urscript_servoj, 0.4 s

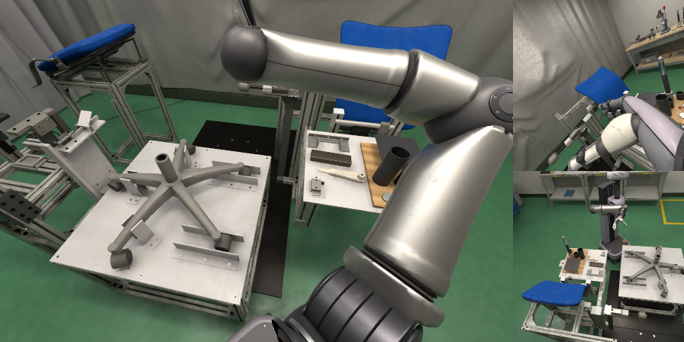R joints 163 57 41 112 52 100 -5, 504 -363 432, 91 -33 -25, -37 -92 -12, 81, tips 13 -10 103, 18 89 104, 3 89 105, -11 90 102. Torso joints 610. Base. Head -35 48. Camera 115 -47 581, 55 -38 -74, -57 -82 0
servoj([2.8396, 0.9897, 0.7086, 1.9604, 0.9044, 1.7368, -0.0864])
rq_move(0)
set_thumb([0.013, -0.010, 0.103])
set_index([0.018, 0.089, 0.104])
set_middle([0.003, 0.089, 0.105])
set_ring([-0.011, 0.090, 0.102])
set_torso([0.610])
set_base([0.000, 0.000, 0.0000])
set_head([-0.6121, 0.8383])

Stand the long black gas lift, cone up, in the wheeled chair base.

servoj([2.7560, 1.4696, 0.9964, 2.0286, 0.6141, 1.8864, -0.5454])
set_torso([0.609])
set_base([0.000, 0.000, -0.0001])
